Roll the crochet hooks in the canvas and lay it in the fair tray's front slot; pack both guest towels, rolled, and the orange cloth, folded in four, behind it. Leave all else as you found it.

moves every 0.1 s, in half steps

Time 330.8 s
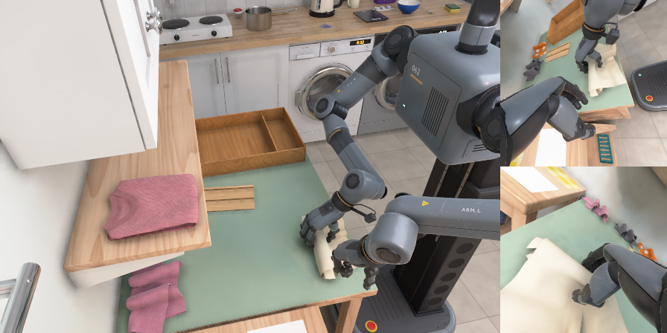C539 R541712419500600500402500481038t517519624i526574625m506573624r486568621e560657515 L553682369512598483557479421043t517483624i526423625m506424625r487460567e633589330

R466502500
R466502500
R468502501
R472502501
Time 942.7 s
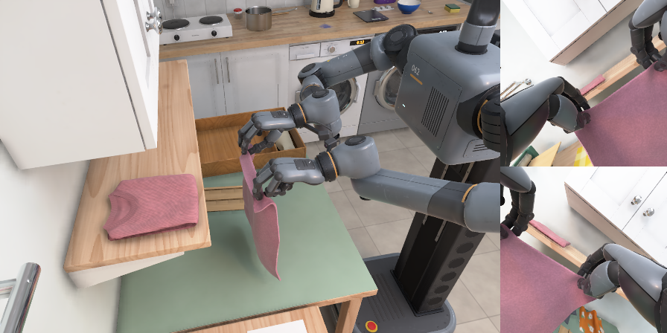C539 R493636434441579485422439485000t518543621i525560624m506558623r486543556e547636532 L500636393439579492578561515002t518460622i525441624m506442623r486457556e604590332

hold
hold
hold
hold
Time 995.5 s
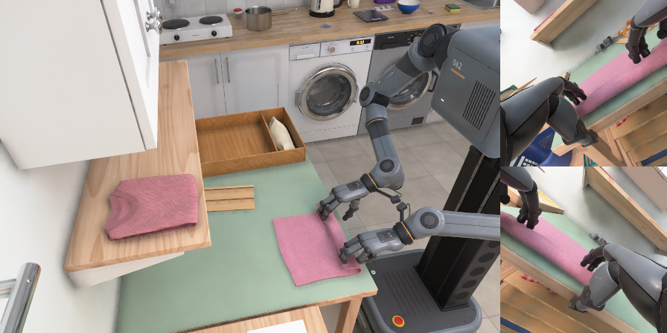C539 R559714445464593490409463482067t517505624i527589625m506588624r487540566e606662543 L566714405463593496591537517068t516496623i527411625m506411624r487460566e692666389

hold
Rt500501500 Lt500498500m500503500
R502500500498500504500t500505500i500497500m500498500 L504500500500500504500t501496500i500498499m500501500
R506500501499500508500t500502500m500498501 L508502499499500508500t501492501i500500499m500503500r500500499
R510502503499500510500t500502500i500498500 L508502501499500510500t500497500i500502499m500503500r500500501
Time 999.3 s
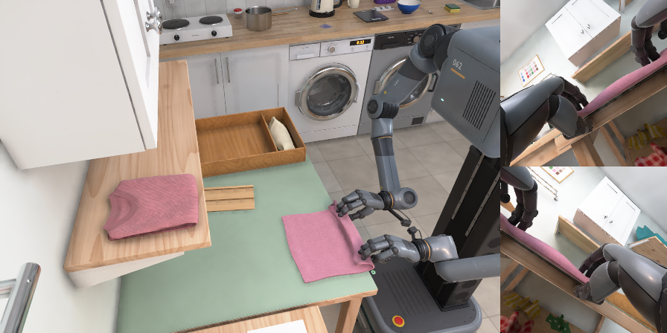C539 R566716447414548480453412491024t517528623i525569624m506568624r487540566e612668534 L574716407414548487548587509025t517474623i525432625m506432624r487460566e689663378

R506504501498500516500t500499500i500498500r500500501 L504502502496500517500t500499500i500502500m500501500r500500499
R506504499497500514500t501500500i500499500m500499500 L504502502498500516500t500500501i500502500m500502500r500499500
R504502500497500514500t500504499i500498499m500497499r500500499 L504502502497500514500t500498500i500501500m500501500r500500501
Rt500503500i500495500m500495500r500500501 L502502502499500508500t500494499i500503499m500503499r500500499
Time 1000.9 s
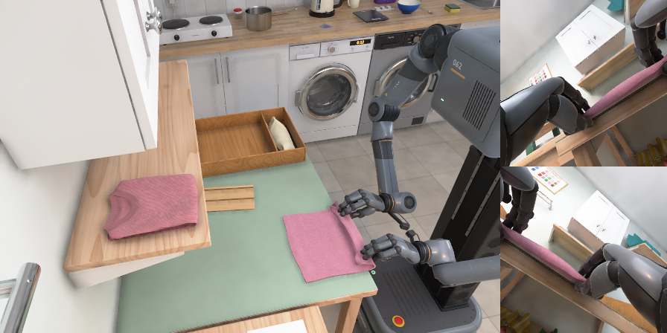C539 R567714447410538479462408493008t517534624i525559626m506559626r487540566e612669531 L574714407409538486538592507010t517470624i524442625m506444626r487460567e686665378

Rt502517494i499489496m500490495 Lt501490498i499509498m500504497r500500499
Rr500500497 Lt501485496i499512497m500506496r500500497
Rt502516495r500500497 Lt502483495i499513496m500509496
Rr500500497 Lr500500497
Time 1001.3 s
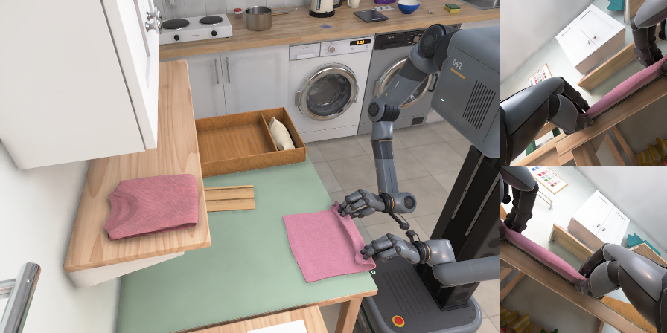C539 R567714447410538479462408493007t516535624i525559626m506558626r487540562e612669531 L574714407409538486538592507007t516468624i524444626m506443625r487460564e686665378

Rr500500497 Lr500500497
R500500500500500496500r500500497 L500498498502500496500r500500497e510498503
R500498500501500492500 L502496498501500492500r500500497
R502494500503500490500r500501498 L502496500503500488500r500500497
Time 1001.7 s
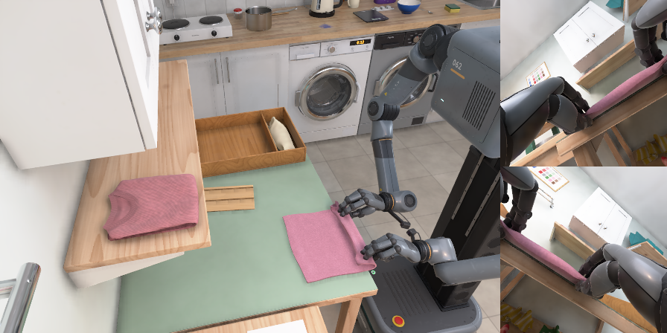C539 R567714447412542479459409492006t516536624i525559626m506558626r487540559e612669532 L575714407410542486541591508007t517468624i524445626m506444625r487460560e688664379

R502492500503500486500r500501498 L500494500503500486500
R500492500504500481500m500491496 L502490498504500481500r500499498
R500488500504500477500r500501499e492488523 L502488498506500477500r500499498
R500486502505500473500 L500488500505500473500
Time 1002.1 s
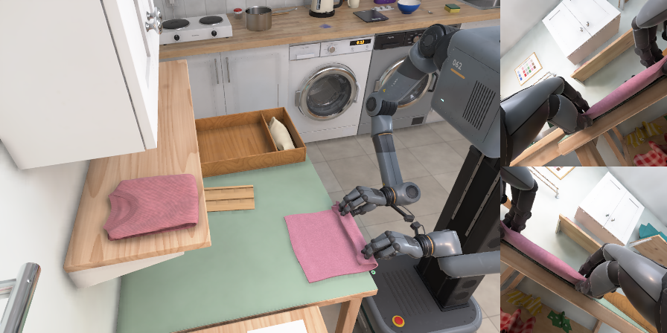C539 R567712447419556481445417490006t516535624i524558625m506558625r487542557e611667537 L575712407418556488555583511007t516468624i524445626m506445625r487459558e693661377

R498486500505500471500r500501499 L498486498505500471500t502483495r500499499
R496486500507500467500 L496486498507500467500
R496488498506500465500 L496486498508500465500r500499499e542496554
R496488498507500467500 L496488498507500467500e541504582
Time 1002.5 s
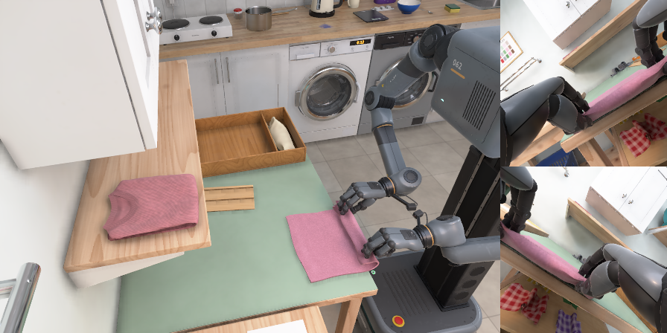C539 R567710447436575484426434486006t516534625i524557625m506557625r486542556e611664543 L575710407435575491574566515007t516469624i524446626m506445625r486458557e701659384

R496490500505500469500 L496490498505500469500e533508621
R494492501505500473500 L494486497503500476500e518508617
R494494501504502479500 L494488497504500481500e497506532
R494494499504502483500 L496498498502500482500e486506459
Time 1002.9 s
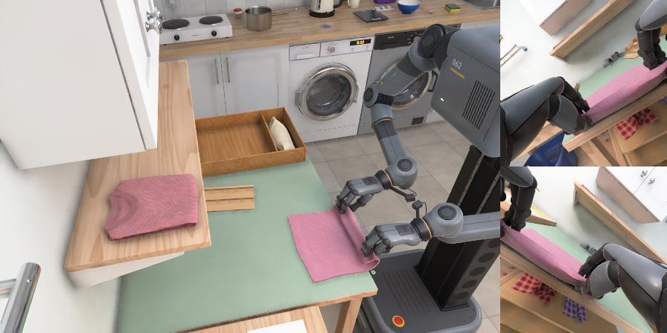C539 R567709447451586487415449484006t516534625i524557625m506557625r486542556e611663545 L574708407448585495584552517006t516469624i524446626m506446624r486458556e705661401

R494496497504500483500 L498504496502500482500
R494494497504500483500 L498500498504500481500
R492494501504500477500e488494501 L494496501505500473500
R490494501505500469500e484492500 L490494501504500465500
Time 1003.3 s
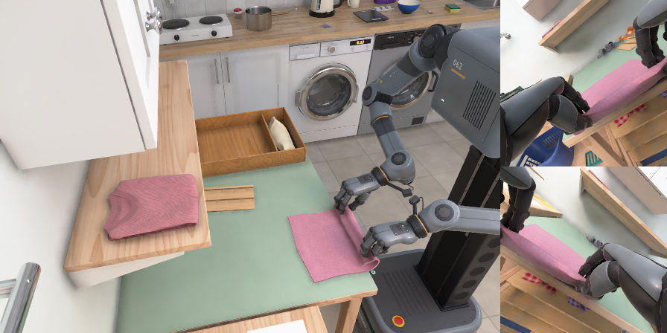C539 R566708447465593490408464483006t516534625i524557625m506557625r486542556e609662546 L573708407464593497592536518006t516469624i524446626m506446624r486458556e699662388

R488494499506500463500e483494496 L488494499506500463500
R486492497508500463500e483496490 L488496497508500463500
R486492497508500463500e478494486 L488496497508500463500
R486494497506502463500 L488494499508500463500
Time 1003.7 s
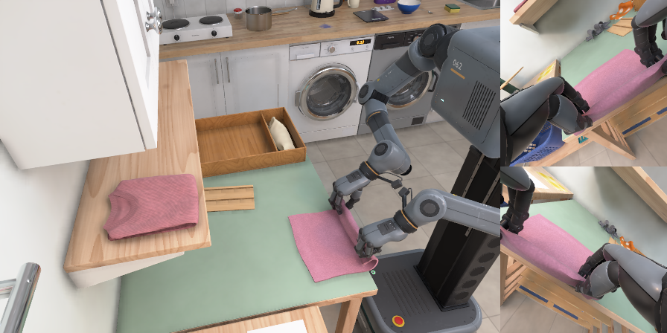C539 R564707446493600495402492482006t516534625i524557625m506557625r486542556e605661544 L571707406491600502598509519006t516469624i524446626m506446624r486457556e685664377

R486496497506500465500 L486496499506500463500
R486498497508500465500 L484498498506500463500
R484500498508500463500 L483500496508500463500
R483500496506500463500 L484500498508500463500
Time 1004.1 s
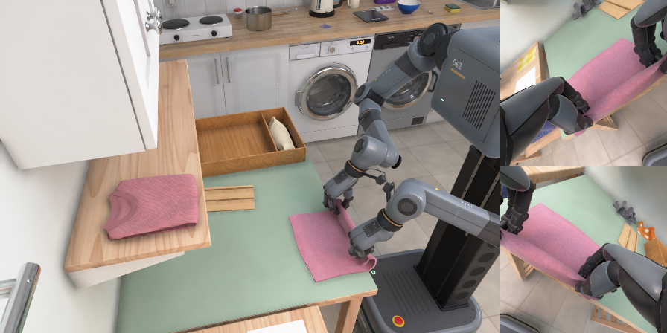C539 R561707446520598501404520482006t516534625i524556625m506557625r486542556e600660539 L569707406518598508596481519006t516469624i524446626m506446624r486458556e670668374

R483500496506500463500 L484500498506500463500
R482502498506500465500e469488471 L484500498506500463500e421498490
R482502498506500465500 L481502496506500463500e421492490
R483502496508500463500 L481502496506500463500
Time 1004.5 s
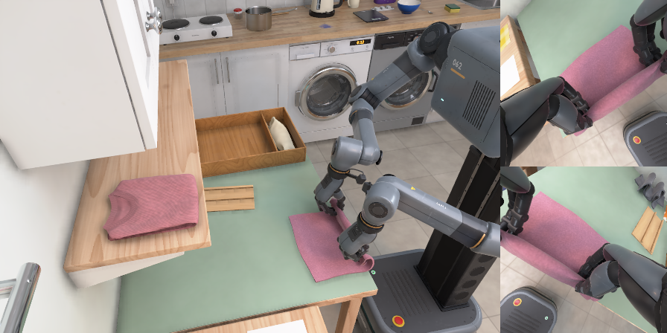C539 R558707446546589505413546483006t516534625i524556625m506556625r486542556e594658533 L566707405545589512587454517006t516469624i524446626m506447624r486457556e652668373

R485502495506500465500 L484502498509500467500
R486504497505500469500 L486504497507500469500
R486506499505500471500 L486506497505500471500
R486506497505500471500 L486506497505500471500
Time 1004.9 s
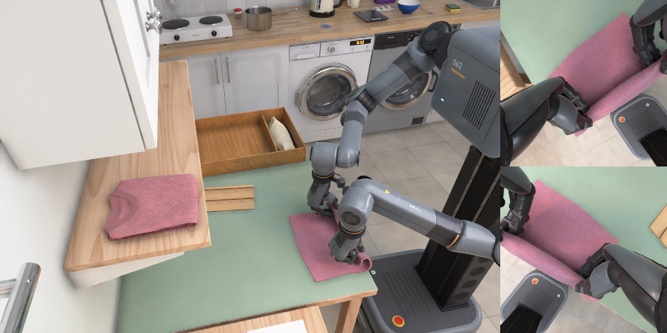C539 R556708445565575509426566486006t516534625i524556625m506556625r486542556e589656525 L563707405564575516574434514006t516469624i524447625m506447624r486457556e639666376

R488508497505500473500 L488508497505500473500
R490508497506500477500 L490508497506500477500
R492506499504500481500 L492508499504500481500
R494506499503500486500 L494506499503502486500e470486497
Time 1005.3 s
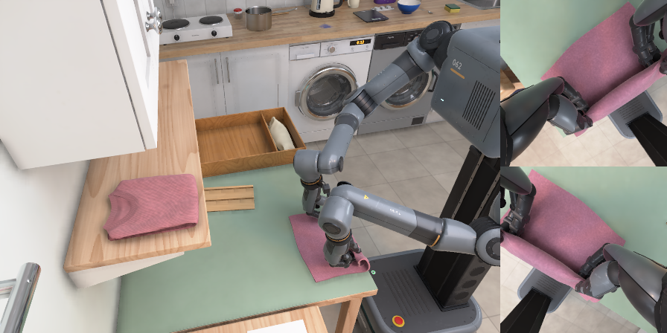C539 R554709445577563511438578488006t516534625i524556625m506556625r486542556e585653517 L562709404576563519561422512006t516469624i524447625m506447624r486457556e629664379

R496506500503500490500 L496504500503502488500e475484489
R498502500501500492500 L496502498501500492500
R498500500
hold
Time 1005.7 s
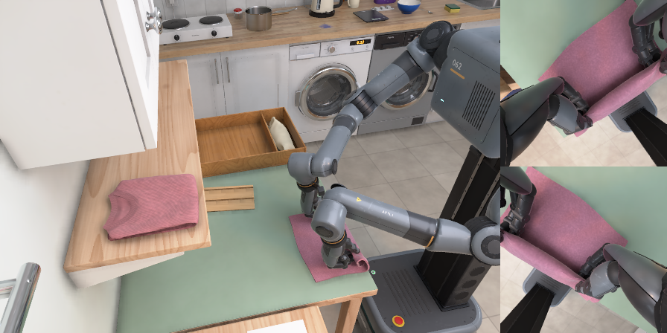C539 R553709444580559512442581489006t516534625i524556625m506556625r486542556e584652514 L561709404579559519558419511006t516469624i524447625m506447624r486457556e625662378

hold
hold
R500498500500500502500 L500498500500500502500e503494488
R498496500501500506500t502515495i500495498m500495498r500500502 L500496500499500506500t501484496i499507498m500503499r500500502e506492479
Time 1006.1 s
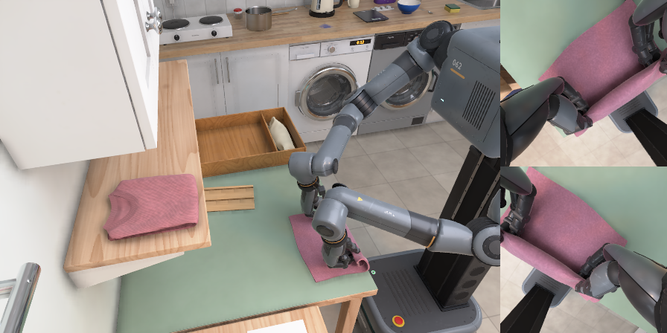C539 R553709444579560512441580489006t516534625i524556625m506556625r486542556e584652514 L561709404578560518559420511006t516469625i524447625m506447624r486457556e626661376

R498494500499502508500t501506497i500500499m500501499r500498506 L498494500497500510500t501492498i500499499m500497500r500502506
R498494500499502510500t501502499i500502500m500502500r500497507 L498494500499500510500t501494499i500495500m500496501r500503507
R496494500499500510500t501496499i501508500m500508500r500499506 L496494500499498508500t500501499i501488500m500490501r500501506
R496496498497500510500t501499499i500504500m500504500r500500505 L496496498497498508500t500497499i500496499m500496500r500500505
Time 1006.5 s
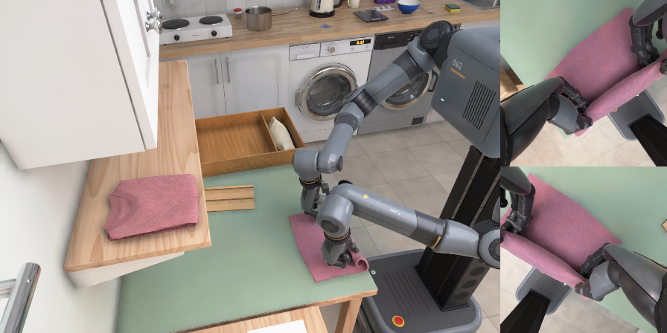C539 R552708444574566511435575488014t517531624i525562625m506562625r487540564e585653517 L560708404573566518564425513014t517469624i525438626m506439625r487460564e628661374

R492498497497500512500t500495499i501508500m500508500 L492498497497500512500t500502499i501493498m500492500
R486500497497500514500t500498500i500503500m500502500 L486500497498500516500t500501500i500499499m500498500
R482500498498500516500t500496500i500503500m500503500 L481500496496500519500t500506500i500496500m500496500
R479500496496500519500t500497500i500502500m500502500 L479498496496500519500t500504500i500499500
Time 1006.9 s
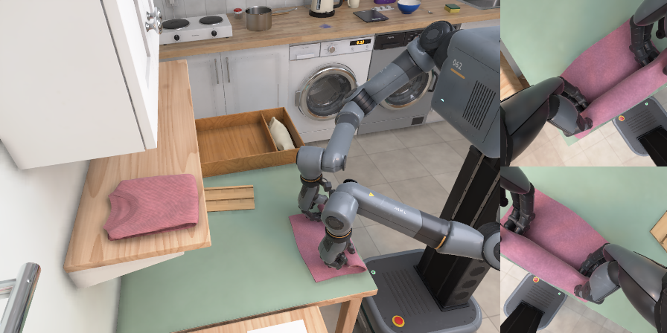C539 R549708444566574509427567487022t517528623i525566625m506566625r487540566e585653519 L556708403565575516573434515020t517471624i525434625m506435625r487460566e630661373

R481498496496500519500t500497500 L482498498498500518500t500504500i500497500m500497500
R486498497496500519500t500497500i500502500m500502500 L488498497498500518500
R494494501496500523500i500502500m500502500 L496494498496500521500t500503500i500497500m500498500
R504490502497500524500t500497500i500502500m500503500 L502490500495500525500m500498500
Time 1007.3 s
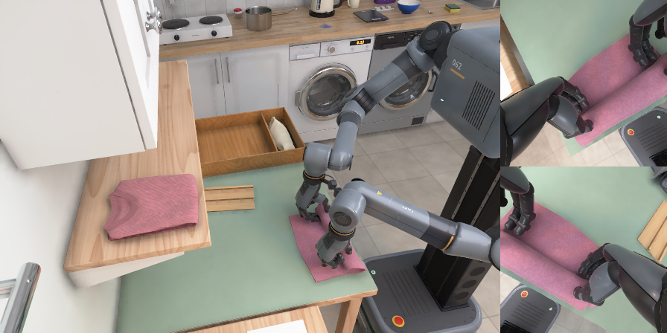C539 R546708443553584507417554485027t517525623i526569625m506569625r487540566e586654522 L553707403552584514583446516027t516475624i525431624m506432625r487460566e633662371

R508484501495500527500i500502500m500502500 L506486501495500527500t500503500i500498500m500498500
R508480501495500527500t500498500i500502500m500502500 L510482501495500527500i500498500m500498500
R510478501495500527500 L510480503495500527500t500502500i500498500m500498500
R508480503495500527500t500498500i500502500m500502500e511500531 L510482503495500527500t500502500i500498500m500498500
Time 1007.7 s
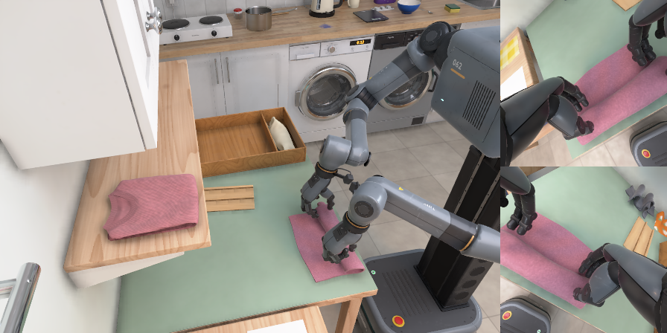C539 R547704443535594503408535483032t517523623i526571625m506571625r487540566e590656529 L555704403534594510592465517031t516477624i526429624m506429625r487460566e643664369

R510486503495500527500e511500529 L510486501495498527500t500502500i500498500m500498500
R510490503495500527500t500497500i500503500m500502500 L510490503495500527500t500502500i500498500m500498500
R512494503495500527500m500502500 L510494503495500527500t500503500i500498500m500497500
R512498503495500529500t500497500i500502500m500503500 L512498503495500529500i500498500
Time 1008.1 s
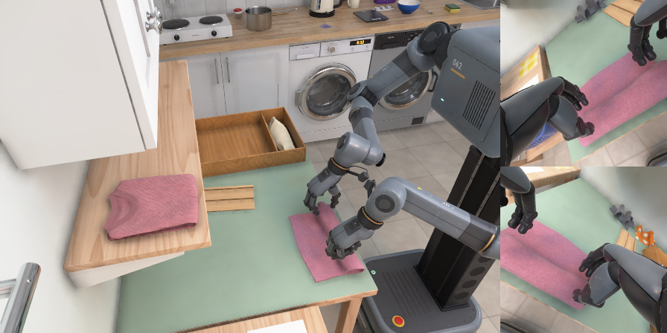C539 R549702444515599499403514482037t517520623i526574625m506574625r487540566e593656535 L556702404514599506597485519037t516480624i526427624m506426625r487460566e654664367

R514500503495500529500i500502500 L514500503495500529500t500503500i500497500m500497500
R516502502495500529500t500497500i500502500m500502500 L516500502493500529500
R517502504495500529500t500497500i500503500m500502500 L516502502493500529500t501503500i500497500m500497500
R519502504495500529500m500502500 L519504504495500529500
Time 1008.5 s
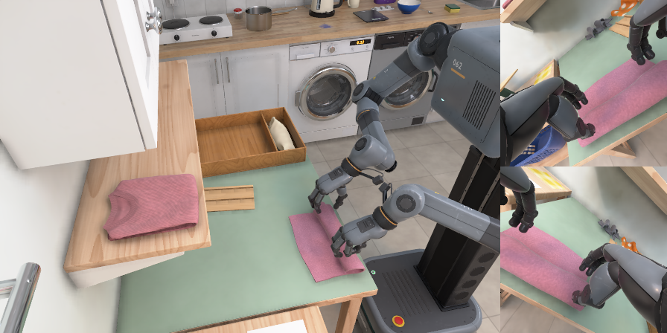C539 R551702444493600495402492482043t517517623i526577625m506577625r487540566e598659539 L559702404491600502598508519043t517483624i526423625m506423625r487460566e666664367

R521504504495500529500t500497500i500503500m500503500 L519504504495498529500t500504500i500497500m500497500e561496508
R521506504495500529500 L521506504495498529500t500502500i500498500
R521506504495500529500t500497500i500503500m500503500 L522508502495500529500t500504500i500497500m500497500
R523508504493500529500e518504514 L522508502493500531500t500502500
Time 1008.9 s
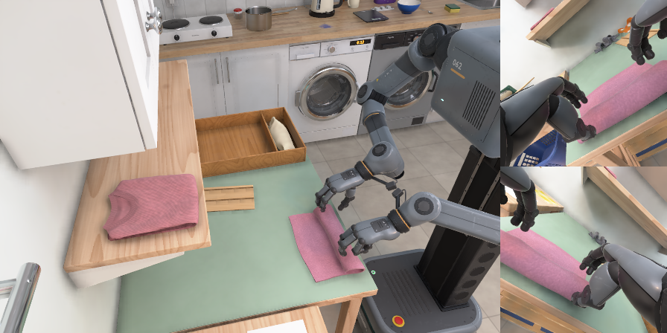C539 R555703445471595491406470483049t517514623i527580625m506580625r487540566e604661543 L563703405470595498594530518050t517486624i527420625m506420625r487460566e680663370

R523510506493500529500t500497500i500503500m500503500 L523508504493500531500t500504500i500497500m500497500
R523512506495498527500 L523512506495500527500
R514508503498498516500 L514508503498500516500t500502500
L504504500
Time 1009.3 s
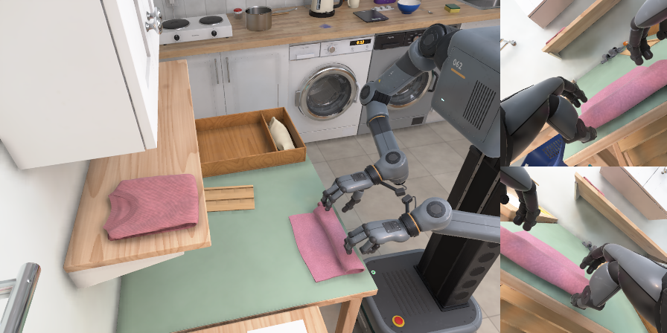C539 R559704446456589488412455484054t516512623i527582625m506582625r487540566e607662545 L566704406455589495588545517055t517489624i527418625m506418625r487460566e692662379

hold
hold
hold
hold
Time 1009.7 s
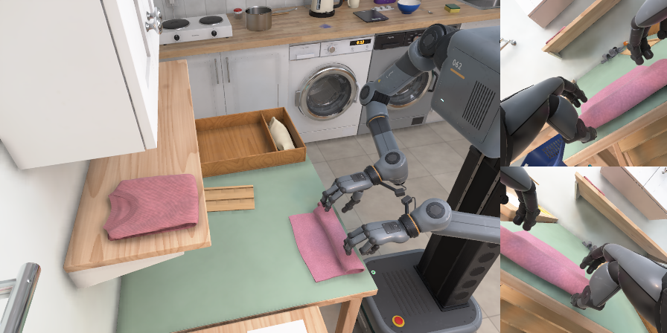C539 R558705446457589488412455484054t516512623i527582625m506582625r487540566e607662545 L566705406455589495588545517055t517489624i527418625m506418625r487460566e692662379

hold
R500498500
hold
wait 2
R500502500t500498500i500502500m500502500 L500502500t500501500i500498500m500499500
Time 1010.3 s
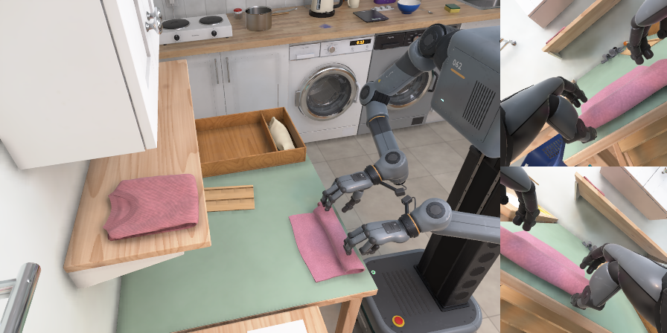C539 R558704446457589488412455484054t516512623i527582625m506582625r487540566e607662545 L566704405455589495588545517055t517489624i527418625m506418625r487460566e692662379

R498504500500500498500 L500504500500500498500t500502500i500497500m500498500
R498506500502500496500t500496500i500503500m500503500 L498506500500500496500t500503500i500497500m500497500
R498508500501500494500t500498500 L498508500501500494500
R496510498501500492500t500494500i500505500m500505500 L500510500501500492500t500504500i500496500m500496500
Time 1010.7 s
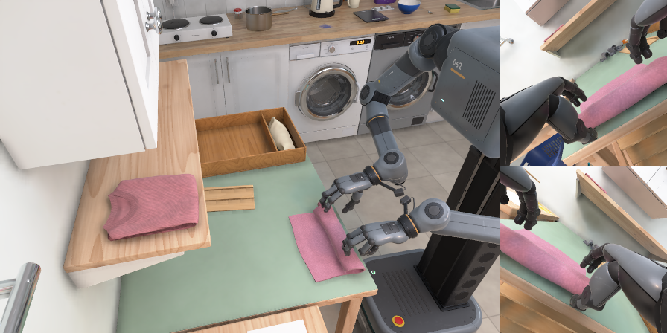C539 R558706446459591489411458483060t516509623i527585625m506585625r487540566e607662545 L566706405457590496589543517060t517492624i527415625m506415625r487460566e690663378

R496514498501500492500t500498500i500502500m500502500 L500512500501500492500t500502500i500498500m500498500
R498516500503500492500t500494500i501506500m500506500 L498514500501500492500t500505500i500495500m500495500
R498516500503500492500 L498516500501500492500
R500516500 L500518500
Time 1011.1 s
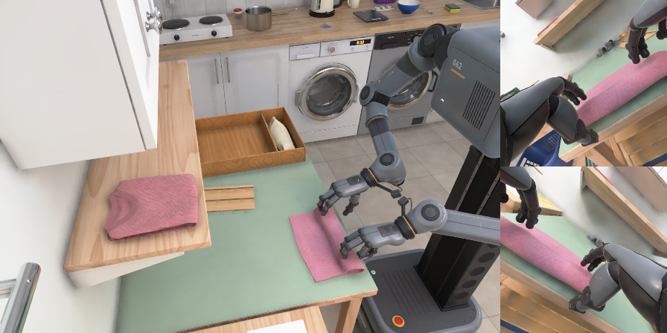C539 R558709446465593490408464482071t516503623i528591625m506591625r487540566e607662544 L566709405463593496591537517069t517496624i528410625m506410625r487460566e688663377

R500518500 L500520500
R502518500 L500518500
R502516500 L500514500
R500512500 L500512500
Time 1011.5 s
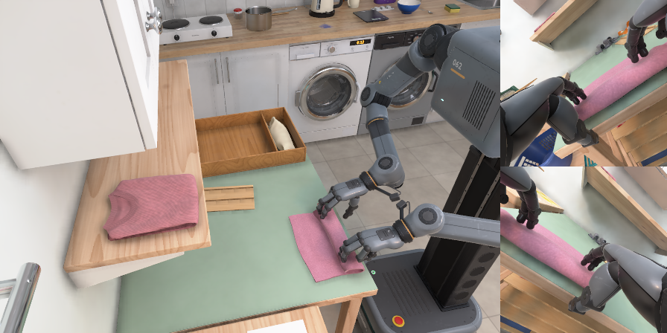C539 R558712445466593490408464482074t516502623i528592625m506592625r487540566e608663543 L566713406464593496591537517071t517497624i528409625m506409625r487460566e688664378

R498508500 L500508500
R500504500
L500502500
hold
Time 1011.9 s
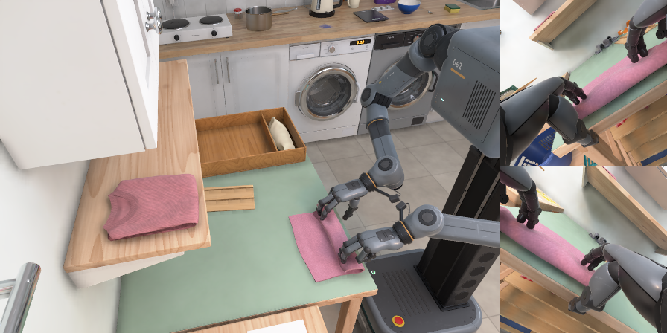C539 R558714445465593490408464482074t516502623i528592625m506592625r487540566e608663543 L566714405463593496591537517071t517497624i528409625m506409625r487460566e688664379

hold
Lm500499499
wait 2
R502502502498500504500t501503500i500499500m500499500e496498500 L504502500500500504500t500498500i500502500m500501500
R506502501497500508500t501507501i500497501m500497500r500500499 L506502501499500508500t500494500i500504500m500503500r500500499
R508502501499500510500t500505500i500495500m500495500r500500501 L508502501497500510500t500495500i499505500m500505501r500500501
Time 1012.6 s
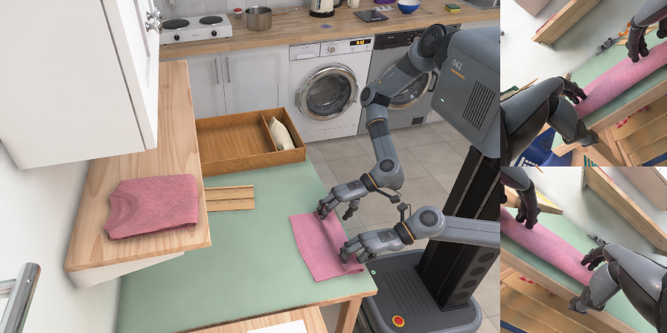C539 R558714446462592489410461483070t517505624i528592625m506591625r487540566e608663543 L566714406461592496590539517069t517495624i528410624m506409624r487460566e690664380

R510504501499500510500t500505500m500495500r500500501 L510502501497500510500t500495500i499506500m500505500
R510502501497500510500m500495500 L510502501499500510500t500496500i499505500m500505500r500500501
R510502501497500508500t500504500i500495500m500495500 L508502501499500510500t500496500i499506500m500505500e516496516
R508502501499500508500t500504500m500495500 L508502501497500510500t500496500m500505500e516496514
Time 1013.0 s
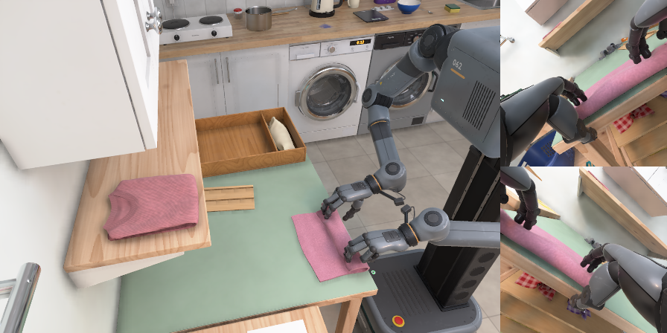C539 R560714446456589488413454484060t517510624i527586625m506586625r487540567e609663543 L568714406453588495587547517057t517490624i527416624m506415624r487460567e694664385

R508502501499500510500t500504500i500495500m500495500 L508502501497500510500t500496500i499505500m500505500e516496516
R508502503497500510500t500504500i500495500m500495500 L508502501499500510500t500496500i500504500m500505500
R510502503497500510500t500504500i500495500m500495500 L508504501499500512500t500496500i500505500m500505500
R510504503498500516500i500495500m500495500 L510504503498500516500t500496500m500505500
